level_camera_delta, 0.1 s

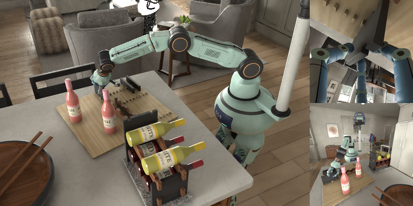R -311 858 1293, -29 86 42, -82 1 -58, 31, tips 0 -23 147, 21 12 146, -20 12 146. Base. Camera 954, -1 60 80, 100 2 0

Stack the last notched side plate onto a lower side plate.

R500503500500500500501t500500500i499500500m501500500 B500500500
